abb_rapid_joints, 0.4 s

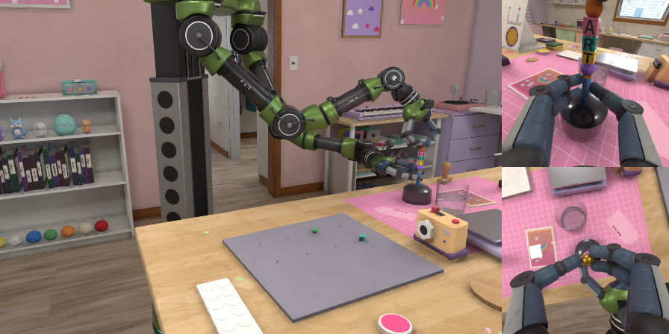R joints -19 39 79 -11 -73 154, 751 -75 176, 25 -38 -89, -83 -55 0, 10, tips 0 -14 129, 12 13 131, -12 14 131. L joints -15 21 65 86 -50 5, 741 -71 81, 90 -42 -14, -43 -90 0, 7, tips 0 13 145, 12 -11 146, -12 -10 146. Torso joints 551. Base. Camera 635 -1369 467, -31 91 -28, 95 32 -2
T_ROB_R: MoveAbsJ [-19.0,39.3,79.4,-10.6,-72.8,154.4], vmax, fine, tool0;
T_ROB_R: g_MoveTo 10.4;
T_ROB_R: Set_thumb [0.0,-14.0,129.4];
T_ROB_R: Set_index [11.5,13.1,130.8];
T_ROB_R: Set_middle [-11.5,13.8,130.5];
T_ROB_L: MoveAbsJ [-15.3,20.7,65.3,85.6,-50.0,4.7], vmax, fine, tool0;
T_ROB_L: g_MoveTo 6.9;
T_ROB_L: Set_thumb [0.0,13.4,145.1];
T_ROB_L: Set_index [11.5,-10.9,146.1];
T_ROB_L: Set_middle [-11.5,-10.2,145.9];
Set_torso [551.0];
Set_base [0.0,0.0,0.0];

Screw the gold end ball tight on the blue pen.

T_ROB_R: MoveAbsJ [-9.8,36.4,84.6,29.6,-83.6,106.4], vmax, fine, tool0;
T_ROB_R: g_MoveTo 14.0;
T_ROB_R: Set_thumb [0.0,-15.2,129.3];
T_ROB_R: Set_index [11.5,15.4,130.9];
T_ROB_R: Set_middle [-11.5,15.3,130.6];
T_ROB_L: MoveAbsJ [-15.3,20.7,65.1,85.7,-50.0,4.7], vmax, fine, tool0;
T_ROB_L: g_MoveTo 0.0;
T_ROB_L: Set_thumb [0.0,4.1,141.8];
T_ROB_L: Set_index [11.5,-4.1,143.8];
T_ROB_L: Set_middle [-11.5,0.0,142.0];
Set_base [0.1,0.1,0.0];
